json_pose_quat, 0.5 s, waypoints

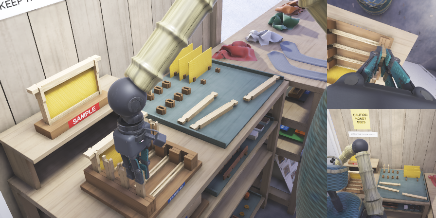R 534 272 1014, 0 0 -100, -1 100 0, 10. Base. Camera 83 707 1614, 53 -65 -55, -80 -60 -5
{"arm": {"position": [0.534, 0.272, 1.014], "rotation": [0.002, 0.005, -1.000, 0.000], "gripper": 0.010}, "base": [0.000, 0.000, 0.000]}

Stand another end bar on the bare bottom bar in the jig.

{"arm": {"position": [0.534, 0.272, 0.996], "rotation": [0.004, 0.005, -1.000, 0.001], "gripper": 0.000}}
